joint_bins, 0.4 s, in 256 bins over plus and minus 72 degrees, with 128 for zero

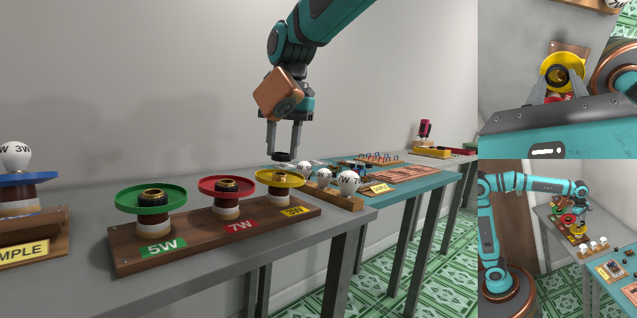R joints 11 0 107 0 72 -129, 636 -116 886, 0 -1 -100, -89 -46 0, 43. Camera 226 237 978, 84 -50 -21, -50 -87 5

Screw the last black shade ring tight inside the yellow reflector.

127 127 132 128 124 118 87
